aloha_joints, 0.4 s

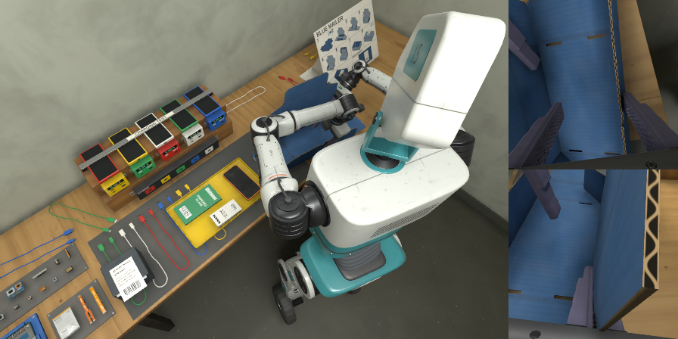R joints 61 34 -63 47 -65 84 -95, 547 -176 36, -13 73 -67, 99 15 -3, 3. L joints 77 -9 -91 84 -120 93 11, 425 -119 70, 29 3 -96, -95 -14 -29, 85. Torso joints 388. Base. Camera -178 415 1049, 49 -19 -85, -38 -93 -1
[1.338, -0.157, -1.582, 1.459, -2.093, 1.618, 0.185, 0.67, 1.058, 0.586, -1.107, 0.821, -1.141, 1.460, -1.660, 0.02, 0.388, 0.000, 0.000, 0.000]

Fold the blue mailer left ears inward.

[1.320, 0.083, -1.569, 1.843, -2.087, 1.715, 0.300, 0.99, 1.062, 0.584, -1.111, 0.822, -1.148, 1.461, -1.665, 0.00, 0.388, 0.000, 0.000, 0.000]
